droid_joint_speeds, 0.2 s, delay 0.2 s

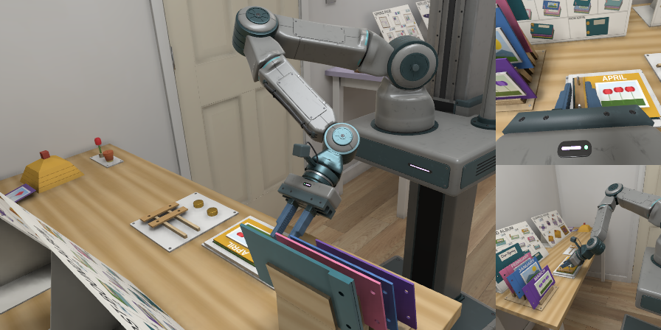R joints -141 -71 -121 138 18 -68 118, 550 114 62, 81 14 -57, 18 -98 0, 26. Torso joints 542. Base. Camera 939 646 515, -47 -78 -41, -83 55 -9

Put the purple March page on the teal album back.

[0.37, 0.06, 0.06, -0.27, -0.23, 1.51, -0.45, 0.76, 0.001, 0.000, 0.000, 0.00]
